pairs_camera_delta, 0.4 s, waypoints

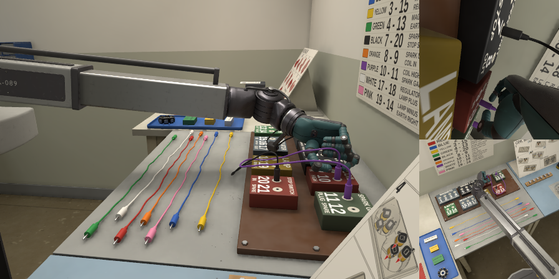R 255 62 619, 2 67 -75, 100 -1 2, 4, tips 19 30 105, 19 65 105, 7 33 75, -8 29 67, -18 31 60. Base. Camera 314, -2 -95 -30

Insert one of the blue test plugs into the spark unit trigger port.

position x=-6 y=-17 z=+0 rotation rx=+0.0 ry=+0.0 rz=-0.1 grip=+2 thumb thumb_x=-1 thumb_y=+0 thumb_z=-1 index index_x=-1 index_y=+1 index_z=+0 middle middle_x=-1 middle_y=+2 middle_z=+11 ring ring_x=-1 ring_y=+2 ring_z=+9 little little_x=+0 little_y=+0 little_z=+8 | base forward=+0 left=+0 turn_left=+0.0
